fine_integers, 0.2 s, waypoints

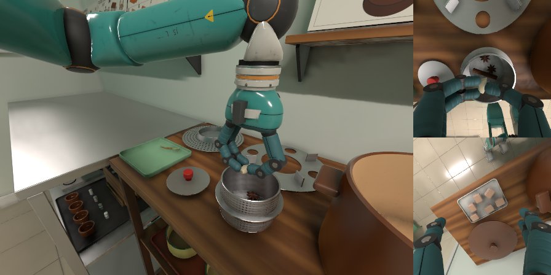R 369 -393 200, 0 0 -100, 43 90 0, 126, tips 0 -75 146, 12 74 147, -12 74 147. L 406 172 88, 0 0 -100, -7 -100 0, 6, tips 0 13 130, 12 -10 131, -12 -11 131. Base. Head 42 25. Camera 177 61 269, 67 60 -42, 67 -74 0
36895,-39334,19990,-6971,-30596,41,12610,0,-7491,14557,1152,7366,14673,-1151,7366,14673,40612,17222,8801,-31379,1162,-72,571,0,1259,12952,1152,-983,13102,-1151,-1063,13083,0,0,0,7305,4379

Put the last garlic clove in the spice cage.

36894,-39320,19985,-6973,-30595,29,12610,0,-7487,14560,1151,7360,14675,-1152,7360,14675,40558,16229,7502,-31416,1180,-84,0,0,896,12736,1152,-589,12904,-1151,-772,12937,-4,-6,0,7307,4373
